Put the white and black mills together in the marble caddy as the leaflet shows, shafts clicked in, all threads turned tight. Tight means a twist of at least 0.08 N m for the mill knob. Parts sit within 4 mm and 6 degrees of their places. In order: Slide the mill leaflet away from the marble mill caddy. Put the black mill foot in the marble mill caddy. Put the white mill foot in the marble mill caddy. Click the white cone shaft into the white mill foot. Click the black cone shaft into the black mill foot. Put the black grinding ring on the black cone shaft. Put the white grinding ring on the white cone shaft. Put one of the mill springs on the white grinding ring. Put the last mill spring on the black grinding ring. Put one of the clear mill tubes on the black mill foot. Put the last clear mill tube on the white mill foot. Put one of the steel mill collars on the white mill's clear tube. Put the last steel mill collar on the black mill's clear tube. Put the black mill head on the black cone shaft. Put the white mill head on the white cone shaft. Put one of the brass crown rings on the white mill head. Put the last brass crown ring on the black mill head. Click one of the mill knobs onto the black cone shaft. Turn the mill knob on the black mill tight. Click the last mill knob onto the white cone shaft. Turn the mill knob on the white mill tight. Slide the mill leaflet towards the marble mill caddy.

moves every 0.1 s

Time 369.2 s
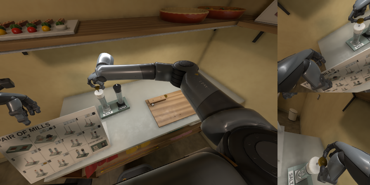C547 R433604360499600500408500539014t518525608i526566609m506544565r487542558e544553329 L387583300517594470549466420060t517491624i527415625m506415625r484415621e379522207 E484547

R500501495
R500502496
R500502498
R500503499t500502499
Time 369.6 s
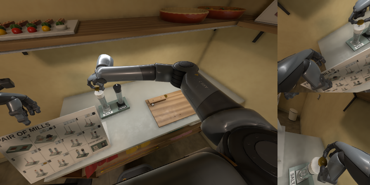C547 R433605358500600500408500539014t518525608i526566609m506544565r487542558e544554329 L387583300517594470549466420060t517491624i527415625m506415625r484415621e379522207 E484547

R500503500
R500503500
R500503500
R500504500
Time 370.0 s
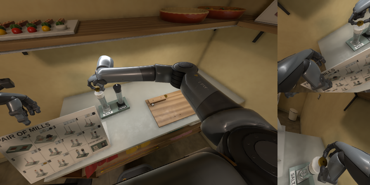C547 R433606358499600500408500539014t518525608i526566609m506544565r487542558e544555329 L387583300517594470549466420060t517491624i527415625m506415625r484415621e379522207 E484547

R500504500
R500505500
R500505500
R500499500
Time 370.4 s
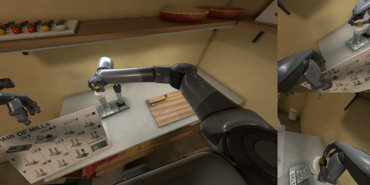C547 R433608359499600500408499539013t518525608i526565608m506544565r487542558e543556329 L387583300517594470550466420060t517491624i527415625m506415625r484415621e379522207 E484547

R501499500
hold
hold
hold
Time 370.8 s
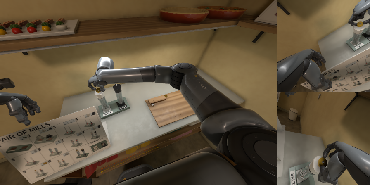C547 R433608358500600500408500539013t518525608i526565609m506544565r487542558e544555329 L388583300517594470549466420060t517491624i527415625m506415625r484415621e379522207 E484547

hold
hold
R500500500500500499500
R499500501
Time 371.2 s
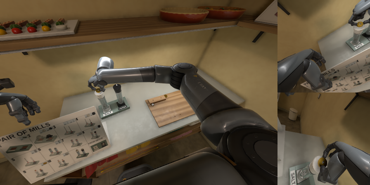C547 R433608358500600500408500539013t518525608i526565609m506544565r487542558e543555329 L387583300517594470549466420060t517491624i527415625m506415625r484415621e379522207 E484547

R499500500
hold
R501500499
hold
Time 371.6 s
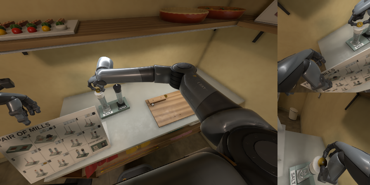C547 R433608358500600500408501539013t518525608i526565609m506544565r487542558e543555329 L387583300517594470549466420060t517491624i527415625m506415625r484415621e379522207 E484547

hold
R501500500
R502500500
hold
R500500501
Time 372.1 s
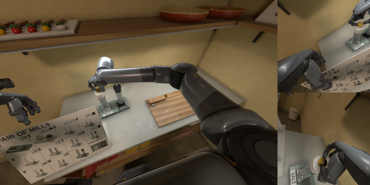C547 R433608358500600500408500539013t518525608i526565609m506544565r487542558e544555329 L388583300517594470549466420060t517491624i527415625m506415625r484415621e379522207 E484547

hold
R500501500t500503499i500495499
R500502500
R500503500
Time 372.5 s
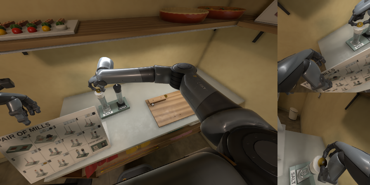C547 R433608359500600500408501539013t517525608i526565609m506544565r487542558e543556329 L388583300517594470549466420060t517491624i527415625m506415625r484415621e379522207 E484547

R500504500
R500504500
R501504500
R500500500
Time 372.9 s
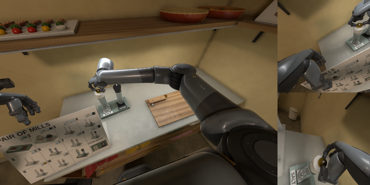C547 R433609359500600500408500539013t517525608i526565609m506544565r487542558e543556329 L387583300517594470550466420060t517491624i527415625m506415625r484415621e379522207 E484547

R500499500
hold
hold
hold
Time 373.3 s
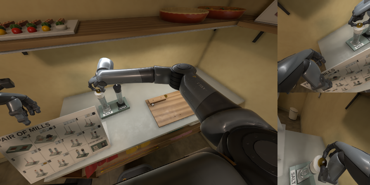C547 R433609358500600500408501539013t517525608i526565609m506544565r487542558e543556329 L388583300517594470549466420060t517491624i527415625m506415625r484415621e379522207 E484547

hold
Rt501502499i500497499
R500499500t500501500i500499500
Rt500499500i500501500
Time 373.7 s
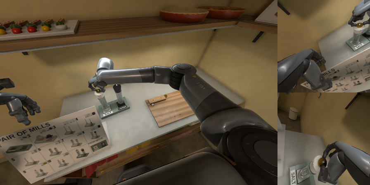C547 R433609358500600500408501539013t517525608i526565610m506544565r487542558e543556329 L387583300517594470549466420060t517491624i527415625m506415625r484415621e379522207 E484547

Rt500498500i500502500
R501499500t500497500i500503500
Rt500494500i501507500m500500503r500499503
Ri501507500m500500506r500499505
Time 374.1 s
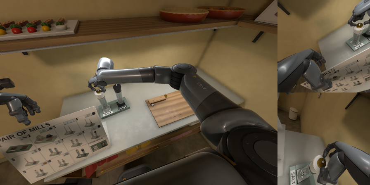C547 R433609359500600500408500539021t517520608i526571610m506544567r487541560e543556329 L387583300517594470549466420060t517491624i527415625m506415625r484415621e379522207 E484547

Rm500500506r500499505
Ri500502499m500500506r500499505
R500499500m500500504
R501495504m500500503
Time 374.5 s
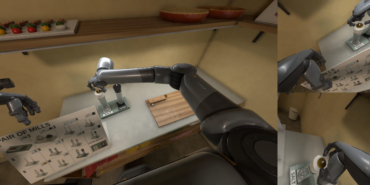C547 R433608359500600500408501539024t517519608i526574609m506544574r487540566e543556329 L387583300517594470549466420060t517491624i527415625m506415625r484415621e379522207 E484547

R503489508r500500501
R507485512
R513484516
R525488519500502500500
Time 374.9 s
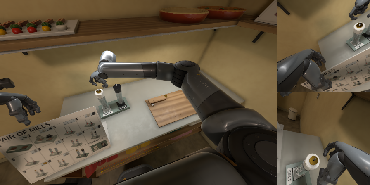C547 R438602365500600500408500539024t517518608i526574609m506544575r487540566e545553329 L388583300517594470549466420060t517491624i527415625m506415625r484415621e379522207 E484547

R537492521500504500500t500499499i500501500
R544498521500504500500
R547502522500505500500t500499500i500501500e535498497
R547507522500505500500e535496495
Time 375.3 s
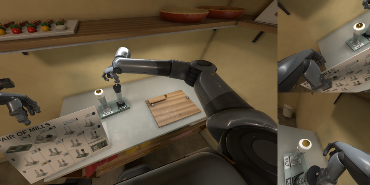C547 R456602374500600500411500546026t517517607i527575609m506544575r487540566e559552329 L387583300517594470549466420060t517491624i527415625m506415625r484415621e379522207 E484547

R546510522500504500500
R545513521500504500500
R544515521500505500500
R544518520500505499500
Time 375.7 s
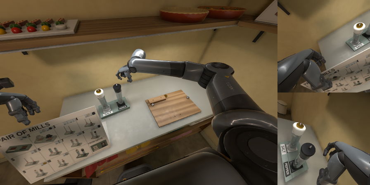C547 R476608384500600500414500552026t517517608i527575609m506544575r487540566e573553325 L387583300517594470549466420060t517491624i527415625m506415625r484415621e379522207 E484547

R544519520500505499500
R544521519500506500500
R543522518500507500500e520501490
R544522516501508500500
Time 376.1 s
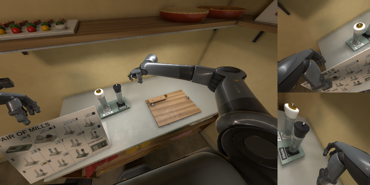C547 R496617392500600500420500560026t517517608i527575609m506544575r487540566e582555321 L387583300517594470550466420060t517491624i527415625m506415625r484415621e379522207 E484547

R545521514501508500500
R546523511500509499500
R546522510501509499500
R546522508501510500500
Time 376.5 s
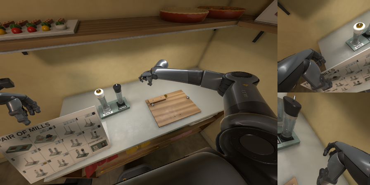C547 R516627397501600501429500570026t517517608i527575609m506544575r487540566e590557316 L387583300517594470549466420060t517491624i527415625m506415625r484415621e379522207 E484547

R546522507500511500500
R546522505500511499500
R546522504501510499500
R546523502501510500500e514501487
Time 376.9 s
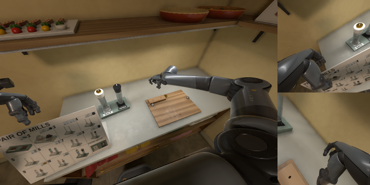C547 R536637399501600502441499581026t517517608i527575609m506544575r487540566e597559310 L387583300517594470549466420060t517491624i527415625m506415625r484415621e379522207 E484547

R546523500500509500500e512500489
R546524499500508500500e510503490
R543526497500508500500
R538525495499506501500
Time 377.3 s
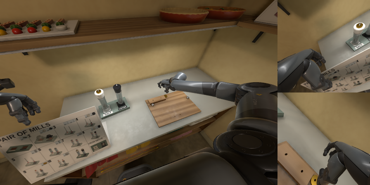C547 R554647399501600501451500587026t517517608i527575609m506544575r487540566e602560305 L387584300517594470550466420060t517491624i527415625m506415625r484415621e379522207 E484547

R531523495499504501500
R521518496
R511514496500501500500
R504507499
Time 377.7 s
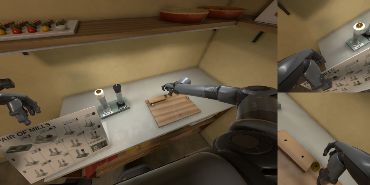C547 R563655397500600500454500589026t517517608i527575609m506544575r487540566e603562303 L387584300517594470549466420060t517491624i527415625m506415625r484415621e379522207 E484547

hold
hold
hold
R500501500
R500503499
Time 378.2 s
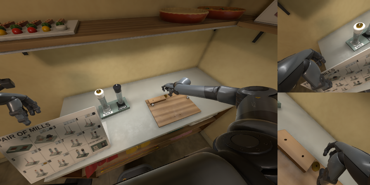C547 R564656397500600500454500589026t517517608i527575609m506544575r487540566e603563303 L387584300517594470550466420060t517491624i527415625m506415625r484415621e379522207 E484547

R500505498
R500506499
R500505499
R500505499
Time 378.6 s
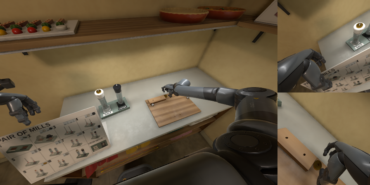C547 R564658396500600500454500589026t517517608i527575609m506544575r487540566e603564303 L387584300517594470550466420060t517491624i527415625m506415625r484415621e379522207 E484547

R499505499
R499506499
R500506499
R500506499
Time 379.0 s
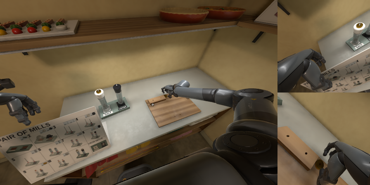C547 R563661396500600500454500589026t517517608i527575609m506544575r487540566e602566303 L387584300517594470549466420060t517491624i527415625m506415625r484415621e379522207 E484547

R500505500
R500505500
R500506500
R500506500
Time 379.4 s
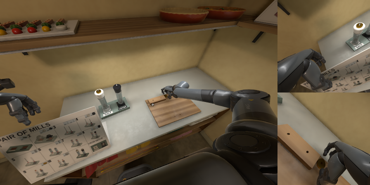C547 R563664396500600500454500589026t517517608i527575609m506544575r487540566e601568304 L387584300517594470550466420060t517491624i527415625m506415625r484415621e379522207 E484547

R500505500
R500504500
R500503500
R500502500
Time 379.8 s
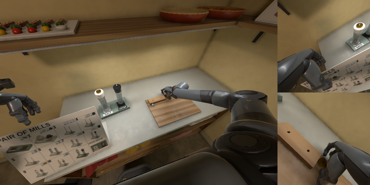C547 R563666396500600500454500589026t517517608i527575609m506544575r487540566e601569304 L387584300517594470550466420060t517491624i527415625m506415625r484415621e379522207 E484547

R500502500
R500502500
R500502500
R500502500
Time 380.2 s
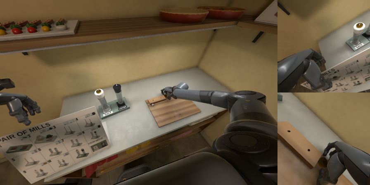C547 R563666396500600500454500589026t517517608i527575609m506544575r487540566e600569304 L387584300517594470550466420060t517491624i527415625m506415625r484415621e379522207 E484547

R500502500
R500500500
hold
hold
Rt501499500
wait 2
Rt500504500i500497500
